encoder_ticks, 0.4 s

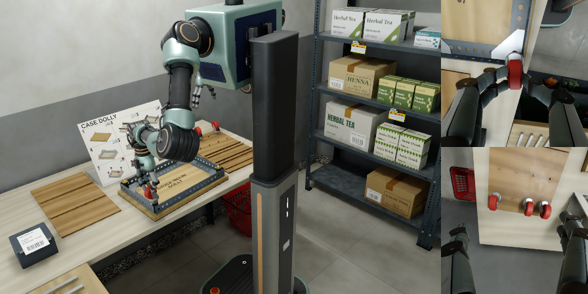R joints 20 10 89 10 -109 -90, 514 -300 222, 0 0 -100, 0 100 0, 126, tips 0 -75 146, 12 74 147, -12 74 147. L joints -39 35 125 27 -82 18, 226 331 137, 0 0 -100, -100 3 0, 14, tips 0 17 146, 12 -15 147, -12 -14 146. Torso joints 917. Base. Camera -766 1022 895, 59 -66 -46, -76 -65 -6
2274,2164,3065,2164,804,1023,126,0,-75,146,12,74,147,-12,74,147,1607,2447,3472,2355,1119,2249,14,0,17,146,12,-15,147,-12,-14,146,917,0,0,2048

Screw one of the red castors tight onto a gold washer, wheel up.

2274,2164,3065,2164,805,1023,126,0,-75,146,12,74,147,-12,74,147,1631,2423,3466,2346,1095,1732,0,0,-6,135,12,4,139,-12,2,139,917,0,0,2048
